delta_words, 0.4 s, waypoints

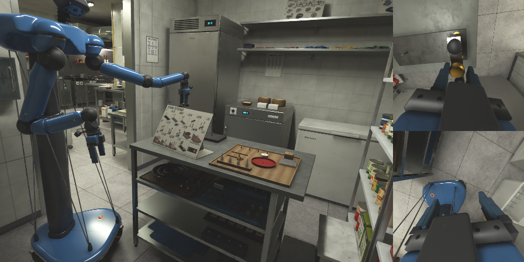R -487 465 1096, 15 99 0, 6 -1 -100, 94. L -93 274 1858, 0 100 0, -67 0 75, 42. Base. Camera 1383, 1 26 96, 100 -5 0

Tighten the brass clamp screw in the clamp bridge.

R right 0 L near 1 ccw 35 B500500500
